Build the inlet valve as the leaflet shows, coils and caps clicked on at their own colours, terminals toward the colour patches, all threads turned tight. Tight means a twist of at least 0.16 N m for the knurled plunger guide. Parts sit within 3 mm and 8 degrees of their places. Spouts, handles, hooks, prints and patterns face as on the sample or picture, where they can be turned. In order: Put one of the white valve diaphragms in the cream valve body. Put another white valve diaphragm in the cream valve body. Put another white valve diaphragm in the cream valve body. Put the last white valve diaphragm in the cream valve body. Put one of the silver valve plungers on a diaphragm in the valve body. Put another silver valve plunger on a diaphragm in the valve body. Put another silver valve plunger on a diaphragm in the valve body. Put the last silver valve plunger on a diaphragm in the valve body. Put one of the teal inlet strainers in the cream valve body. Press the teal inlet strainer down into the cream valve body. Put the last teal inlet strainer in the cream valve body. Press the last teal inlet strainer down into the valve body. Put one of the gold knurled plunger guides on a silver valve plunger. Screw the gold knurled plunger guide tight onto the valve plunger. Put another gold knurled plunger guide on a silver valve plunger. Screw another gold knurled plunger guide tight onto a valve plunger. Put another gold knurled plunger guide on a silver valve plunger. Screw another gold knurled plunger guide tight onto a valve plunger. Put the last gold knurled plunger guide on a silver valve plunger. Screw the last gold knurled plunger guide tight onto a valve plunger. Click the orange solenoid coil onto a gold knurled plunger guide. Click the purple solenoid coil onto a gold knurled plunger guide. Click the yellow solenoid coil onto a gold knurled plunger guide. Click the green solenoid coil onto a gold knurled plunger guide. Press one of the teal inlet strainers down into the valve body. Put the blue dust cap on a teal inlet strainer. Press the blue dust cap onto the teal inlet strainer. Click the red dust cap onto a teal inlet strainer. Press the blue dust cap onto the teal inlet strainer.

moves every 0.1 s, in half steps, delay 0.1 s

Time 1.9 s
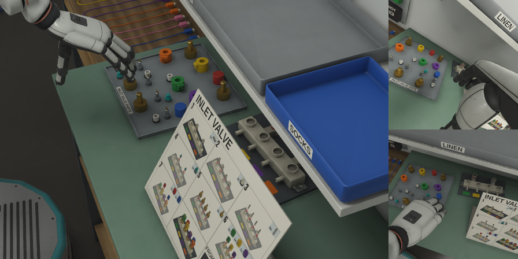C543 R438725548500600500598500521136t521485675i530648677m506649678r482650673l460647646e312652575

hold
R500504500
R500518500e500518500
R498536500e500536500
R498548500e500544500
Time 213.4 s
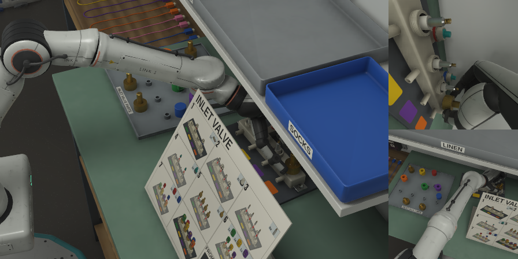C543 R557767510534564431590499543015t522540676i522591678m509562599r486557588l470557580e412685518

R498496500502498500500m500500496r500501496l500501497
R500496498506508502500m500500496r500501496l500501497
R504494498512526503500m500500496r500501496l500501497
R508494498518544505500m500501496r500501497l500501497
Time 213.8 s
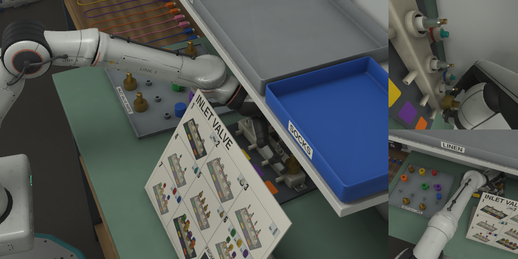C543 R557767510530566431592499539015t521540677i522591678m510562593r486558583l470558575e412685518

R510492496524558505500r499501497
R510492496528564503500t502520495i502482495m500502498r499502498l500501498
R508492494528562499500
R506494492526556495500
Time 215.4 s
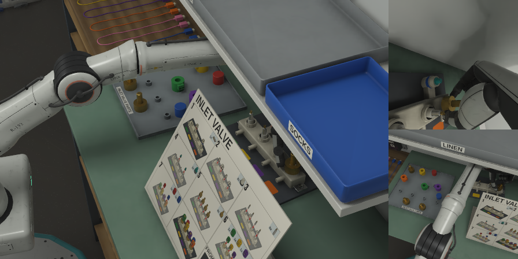C543 R557766510488585449596498474020t520537677i522593678m510564589r486561579l469560572e431707524

R492502504474442503500t499497500i500503500
R490502504474438501500t501496500i500506500m500497505r500497506l501498505
R486502503472438497500t501497500i500504500m499499508r500498505l500498504
R484504501476442495500t502499500m499500508r500497509l501497508
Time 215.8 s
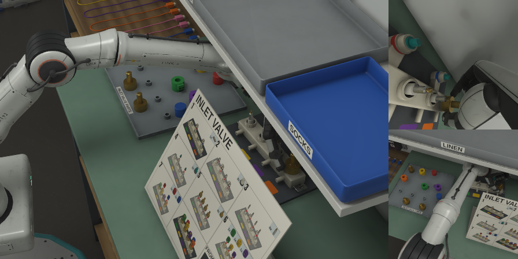C543 R557766510510574433599499513025t520534677i521598678m510562593r486559583l469558575e422695523

R486506501480450495500t501501500m500500505r500499506l500499505
R490504498488468495500m500500503r500500505l500501504
R494502500498486498500m500500503r500500503l501500502
R498498498m500500503r500500503l501500502
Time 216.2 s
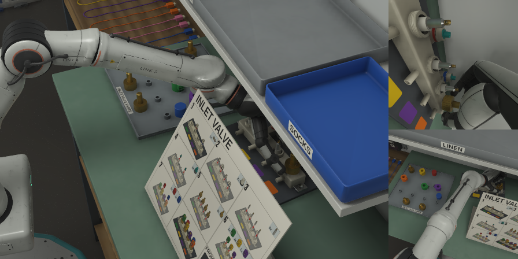C543 R556767510534563430591499542025t521534677i522599678m509562599r486558590l469557581e412686519

Rm500500503
R498498498500500500500t500502500i500499500m500500504r500499502l501499502
Rt500506500i500494500
Rt500506500
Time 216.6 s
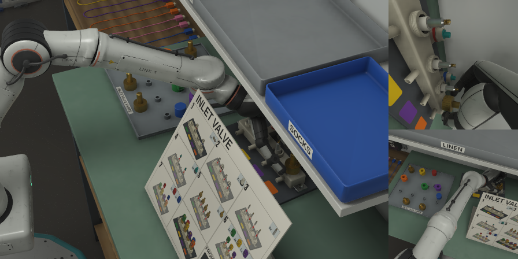C543 R557767510534564431590499543023t521535677i522599678m509562604r486557593l470556584e412685518

Rt500506500i500494500
Rt500500499i500494500
Ri500494499
Rt500507498
Rt501516497i501489497m500500496r500501496l500500497
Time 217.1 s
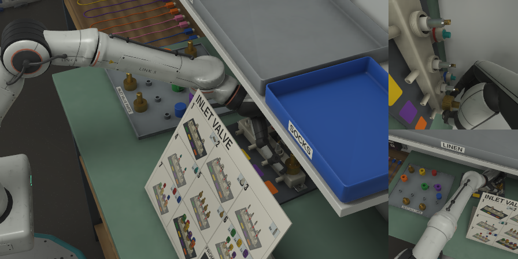C543 R557767510534564431590499543018t521538676i522592679m509562605r486557594l470556584e412685518

Rt502522495i503483495r500500496
Ri503482494m500500495r500500496l501501496
R498498498500498500500m500500495r500500496l501501496
Rm500500496r500500496
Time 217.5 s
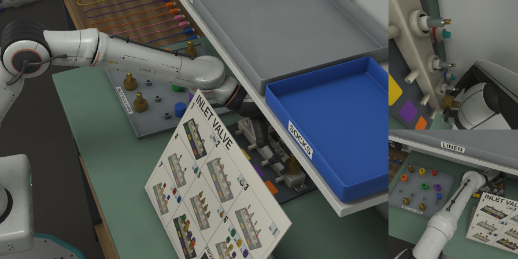C543 R556767510534564431590499543015t521540677i522591678m509562600r486557589l470556580e412685518

R498498500500498500500m500500496r500501496l500501497
R502496500506508500500m500500496r500501496l500501497
R506494498512526503500
R508494498520544505500m500500496r499501496l500501497
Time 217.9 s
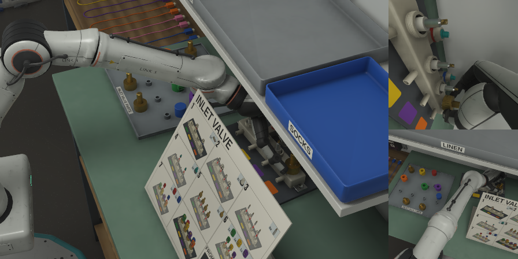C543 R557767510527567431593498536015t521540677i522591678m509562594r486558583l470558575e414687519

R510492496526558505500
R512492493528564503500m500501497r499502497l500501498
R510494494526560499500
R508494492526558497500
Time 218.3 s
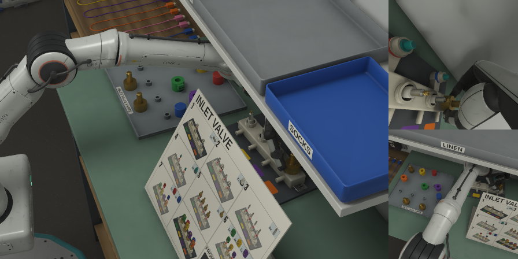C543 R557767510500580440600498496015t520540677i522590678m510563590r486559580l469559573e422696522

R506494492524556495500
R504496492520550493500
R502496494514538493500
R500496496508522496500
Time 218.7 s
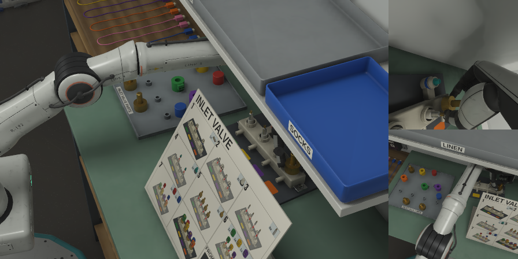C543 R557766510483589458591498459015t519540677i522590678m510563590r486560580l469559573e434711524

R498498498t505520495m500501499r500502499
hold
hold
Rt503514497i501489497
R498498500498500500500t500503499i500497499r500499500
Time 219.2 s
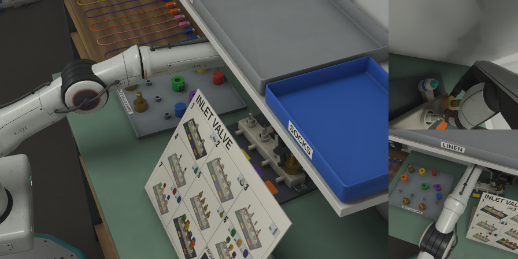C543 R557766510482590461588498453016t520540677i522591678m510564589r486561579l469559572e437716524

R498498502492484502500t500499500i500501500
R496500504486466507500t500499500i500501500
R494500504480454507500t500499500i500502500
R492502504476446505500t500498500i501502500
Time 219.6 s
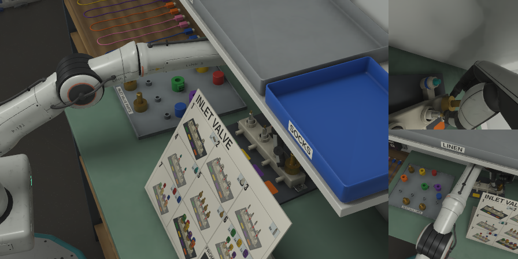C543 R557766510486586451595498469019t520538677i522593678m510564589r486560580l469559573e431707524

R490502504476442503500t500495500i500505500m500499504r500499502l500499502
R488502505474440499500i500505500m500498510r500496505l501496504
R488502503472438495500t501498499i499503500m500497511r500498508l501498507
R486504503476440495500m499499510r500499506l501499504
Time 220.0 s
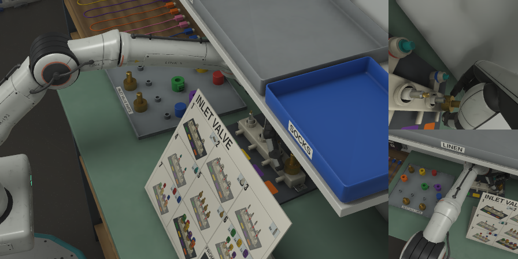C543 R557766510505576435600498506025t520533677i522598678m510563594r486558582l469557575e422695523

R488504501482452495500t501501500m499500506r500500503l501500503
R490502498488468495500r500500503l500500502
Rm500501502r500500503l500500502
Rr500500503l500500502
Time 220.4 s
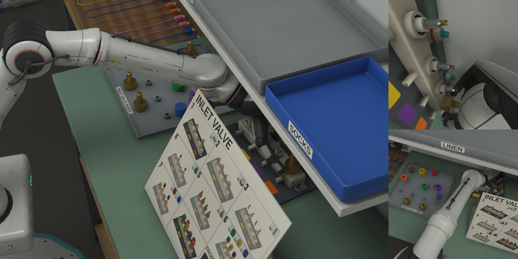C543 R557767510533563430591499542025t521534677i521599678m509561604r486557589l469556580e412686519

Rr500500503l501500502
Rt500501500i500501500m500500501r500500503l501500503
R498498500t500505500i500496500
Ri500496500
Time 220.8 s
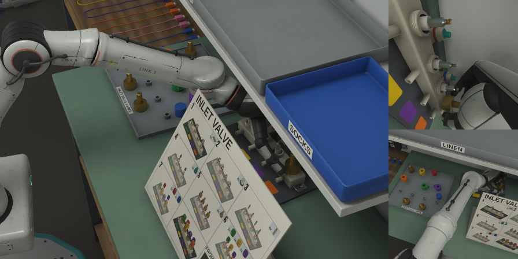C543 R556767510534563430590499543025t521534677i522599678m509562605r486557593l470556583e412685518

Rt500505500i500496500
R500498498t500504500i499496500
Rt500499500i499496500
Ri500495500
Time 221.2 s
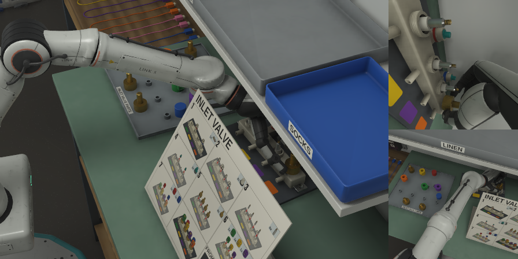C543 R557767510534564430590499543018t521539677i521594678m509562605r486557594l470556584e412685518

Ri500495500
Rt500502500i500499500
Rt501509498i501493498m500500499r500500498l500500499
Rt501516496i502487496m500500495r500500496l500500496
Rt502520495i503482495r500500496l501501496
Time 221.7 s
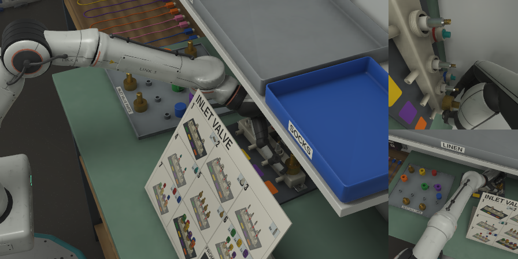C543 R557767510534564430590499543016t521539677i522591678m509562604r486557593l470556584e412685519

Rm500500495r500500496l501501496
Rm500500496r500500496l501501497
R498498500500498500500t501519495i502482495m500500496r500500496l501501497
R498498500500496500500m500500496r500501496l500501497
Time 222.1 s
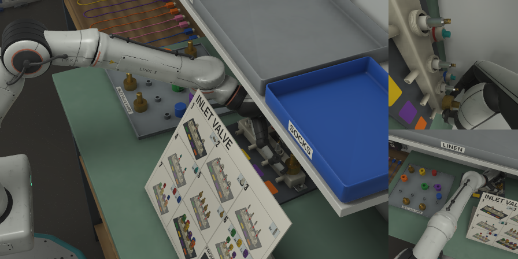C543 R557767510534564431590499543015t522540676i522591678m509562598r486557587l470557578e412685518

Rm500500496r499501496l500501497
R500498498504506502500m500500496r499501496l500501497
R504496498510520504500m500500496r499501497l500501497
R508494498518540505500
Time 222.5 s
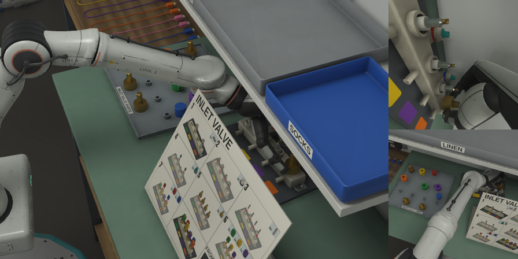C543 R557767510531565431592499540015t521540676i521591678m509562592r486558582l469559574e412685518

R510492496524556505500t502519495m500501497r500502498
R508494498524556505500
R506496498520542501500
R502496498512526499500m500501500r500502499
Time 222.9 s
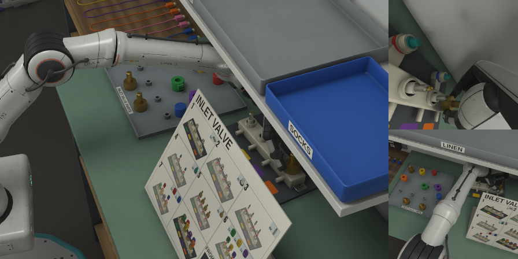C543 R557767510504578437600498504016t521539677i521590678m510563589r486560580l469559573e421694522

R500498498504512500500
hold
hold
R500498498506512500500
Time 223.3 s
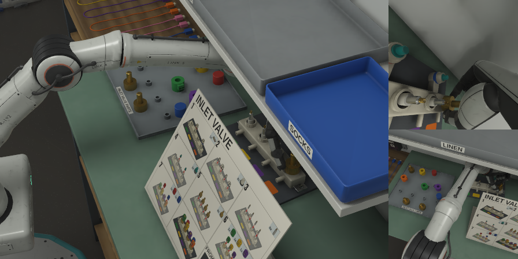C543 R557767510499580440600498495016t520540676i521590678m510564589r486561579l469559573e425698523

R502496496512526497500
R504496494518542495500
R504496492522550495500
R502496494520544495500
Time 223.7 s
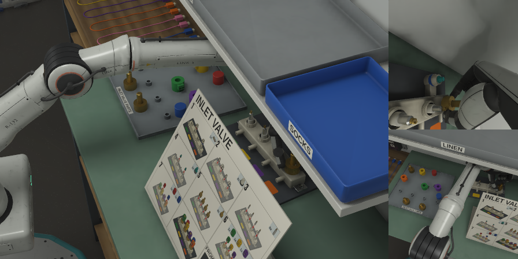C543 R557766510488586450596497472016t520540676i521590678m510564589r486561579l469559573e430705524

R500496494514534495500
R500498498506518496500
Rt505519495
R498498500
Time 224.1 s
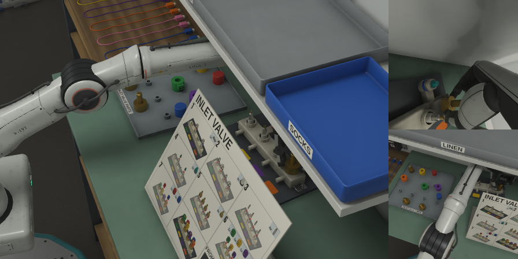C543 R557766510482590461588497453016t519540676i521590678m510564589r486561579l469559573e436716524

hold
Rt503515496i502487496
Rt501505499i501496499
Rt500499500i500501500
R498500502494484504500t500499500i500501500
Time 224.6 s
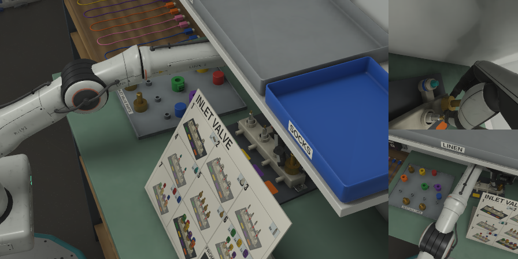C543 R557766510482590461588497453017t520539677i522591678m510564589r486561579l469559573e437716525

R496500504484464507500t500498500i500501500
R494500504478454505500t500498500i500502500
R492500506476446505500t500495500i500506500m500499502r500499502l500499502
R490502504476444503500i500506500m500501505r500500505l500499504
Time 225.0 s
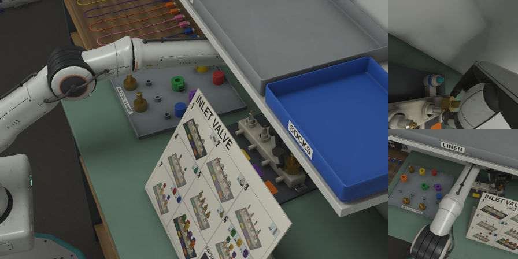C543 R557767510490583446598498479022t520536677i521594678m510564589r486561580l469559573e431707524

R488502505474440499500t501498500i500504500m499499508r500499506l500498504
R486502503472438497500t501501500i500501500m499500508r500495506l502496505
R486502503476440495500m500499505r500496506l501497505
R488502499482452495500m500500503r500499507l501499504
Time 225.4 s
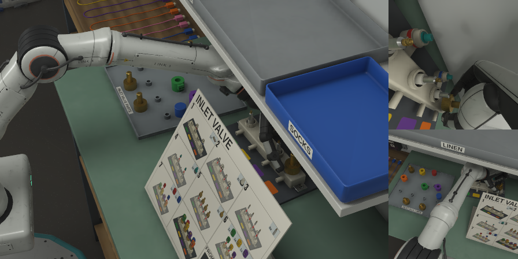C543 R557767510518570431597499524026t521533677i522599678m509563598r486557587l470555579e418691522

R490502498488468497500m500500503
R494502498496486498500m500500503r500500503l501500502
Rm500500503l500500502
Rm500500503l500500502
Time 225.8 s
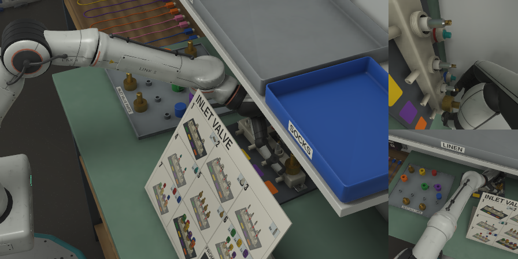C543 R557767510534563430590499543026t521534677i522599678m509562602r486557593l470555583e412685519

Rt500501500i500499500m500500503l500501502
Rt500505500i500494500
hold
Rt500505500i500494500
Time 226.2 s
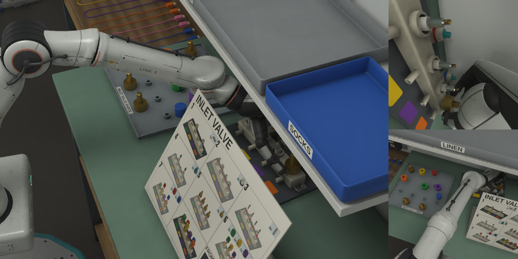C543 R557767510533564431590499543021t521537677i522596678m509562605r486557594l470556585e412685518

Rt500499500i500494500
Rt500499500i500494500
Rt500506499i500494499l500500499
Rt501513497i502488496m500500496r500501497l500500496
Rt502520495i503482494r500500496l501501496
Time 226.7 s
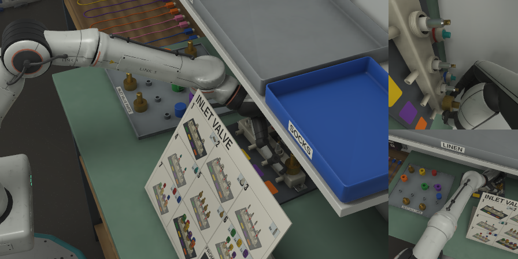C543 R557767510533564431590499543018t521538677i521592679m509562605r486557594l470556585e412685518

R498498500500498500500i503482494m500500495r500500496l501501496
R498498500t501519495i502481494m500500496r500500496l501501496
R498498500500498500500m500500496r499500496
R498498500500498500500m500500496r499501496l500501497
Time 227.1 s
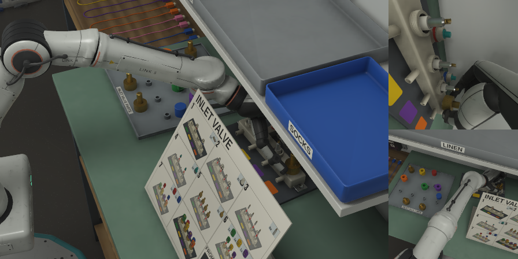C543 R557767510534564431590499543016t521539676i522591678m509563599r486557588l470557579e412685518

R500496498504508500500t502519495m500500496r500501496l500501497
R504494498512526503500m500500496r500501496l500501497
R508492498520544505500m500500496r500501496l500501497
R510492496526558505500m500500496l500501497
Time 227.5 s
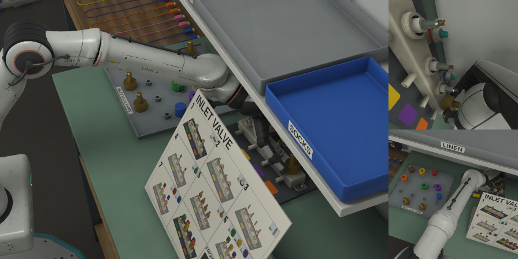C543 R557767510527567431593498536016t521539676i521590678m510563594r486558583l470558575e414687519

R510492494528562503500m500501497r499502498
R508492494528560499500
R506494492526558495500
R506494492522556495500m500500499r500502499
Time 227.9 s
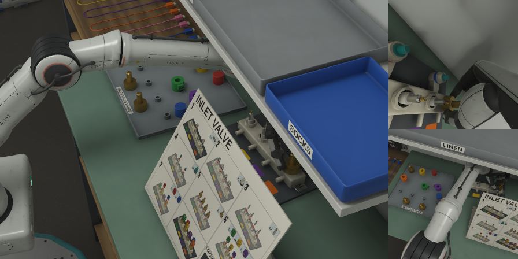C543 R557767510494583445599498485016t520539676i521590678m510564590r486560580l469559572e429703523

R502494494518548495500
R500496494514538493500
R500496496506520496500
R498498498
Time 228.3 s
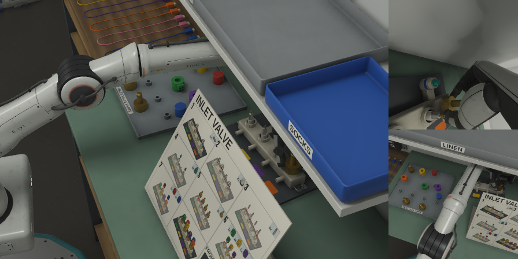C543 R557767510482590460589498455016t520540676i521590678m510564589r486561579l469559572e436715524

Rt505520495
hold
R498498500500500500500t503513497i502489497
Rt500503499i500497499
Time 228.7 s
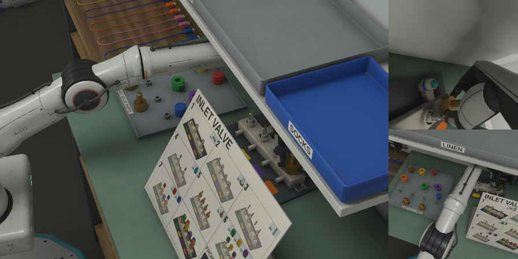C543 R557767510482590461588498453016t520540676i521590678m510564589r486561579l469559572e437717525

R498498500498496500500t500499500i500501500
R498498502492480502500t500499500i500501500
R496500504484464507500t500498500i500501500
R492500504478450507500t499498500i500502500
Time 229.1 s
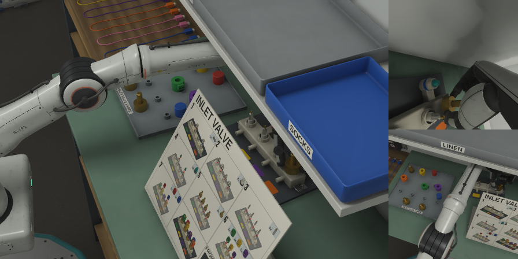C543 R558767510483589457591498459019t520537677i521592678m510564589r486561579l469559572e435713525

R492502506476444505500t500496500i500506500m500500503r500499502l500499502
R490500504474442501500i500506500m499498509r500495505l501496504
R488502505472438497500t501499500i500504500m499497511r500499507l501497507
R486502503472436495500i500501500r500499505l501499505
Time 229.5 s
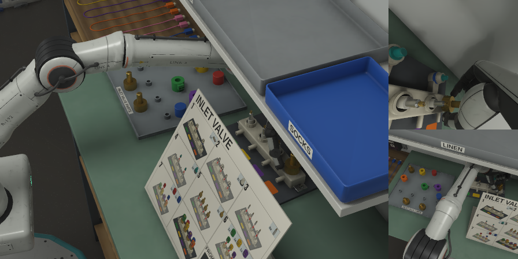C543 R557767510500578437600498498025t520534677i521598678m509563593r486559582l469557574e424698523

R486504501478446495500t501501500i500499500m500499505l501500503
R488506499484456495500m500500503r500500503l501500502
R492502498492474496500m500501503r500500503l500500502
Rr500500503l500500502
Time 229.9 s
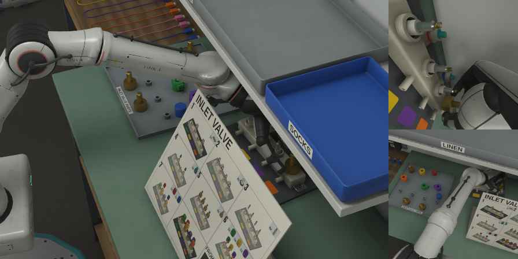C543 R557767510531564430592499539024t521534677i521600678m509560602r486558588l470556580e413686519

Rm500501502r500500503l500500503
Rm500501502r500500503
R498498498500500500500t500502500i500497500m500501502r500499503l501500503
Rt500505500i500495500
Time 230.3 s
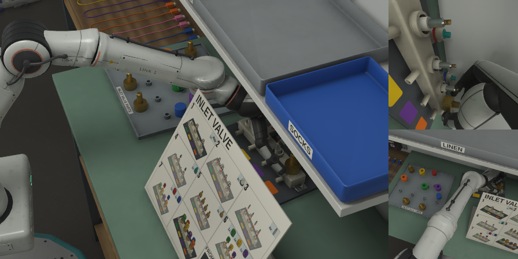C543 R557767510534564431590499543024t521534677i521599678m509561604r486558592l469556583e412685518

Ri500494500
Rt500504500i500494500
R500498500t500499500i500494500
Rt500502499i500497499
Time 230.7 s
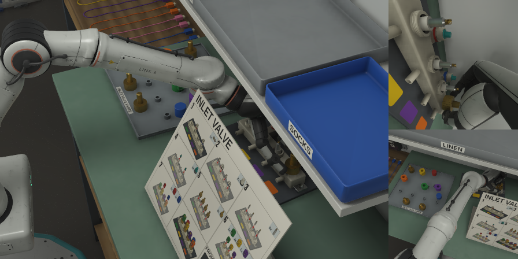C543 R556767510534564431590499543018t521538677i522594678m509562605r486557594l470555585e412685518

Rt501510498i501491498m500500498r500500497l500500498
Rt502518496i502486496m500499495r500500496l501500496
Rt502520495i503483495r500500496
R498498498500498500500t502520495i503482495m500500495r500500496l501501496
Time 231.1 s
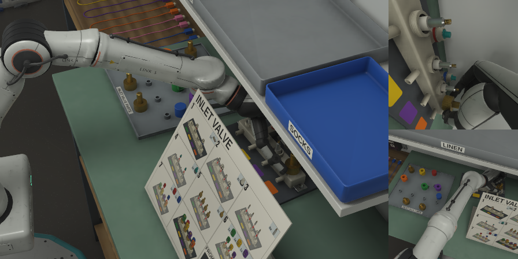C543 R557767510534564431590499543016t521539676i522591678m509562603r486557591l470555583e412685518

Rm500500495r500500496l501501496
R498498500500498500500m500500496r500500496
Rm500500496r500501496l500501497
R502498498508514502500m500500496r499501496l500501497
